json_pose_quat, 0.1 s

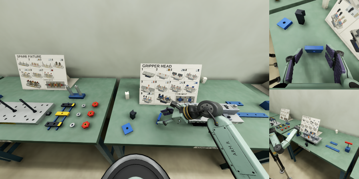R 546 -159 51, 31 56 -77, 88 -48 0, 72. Base. Head 1 41. Camera 240 2 538, 76 2 -65, 2 -100 0
{"arm": {"position": [0.546, -0.159, 0.051], "rotation": [0.175, -0.810, -0.477, -0.293], "gripper": 0.072}, "base": [0.000, 0.000, 0.000], "head": [0.025, 0.714]}

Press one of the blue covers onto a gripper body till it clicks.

{"arm": {"position": [0.548, -0.154, 0.045]}}
